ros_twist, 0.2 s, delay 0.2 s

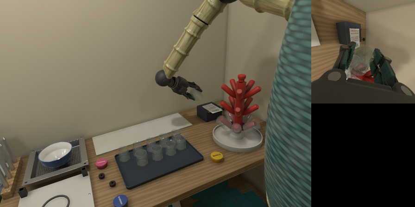R 749 -435 221, -25 -79 -56, -46 -41 79, 50. Camera 72 430 673, 70 -58 -42, -67 -74 -9

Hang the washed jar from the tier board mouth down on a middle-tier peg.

twist: {linear: {x: -0.114, y: -0.149, z: 0.064}, angular: {x: -0.51, y: -0.22, z: -0.48}}
gripper: {position: 0.041}
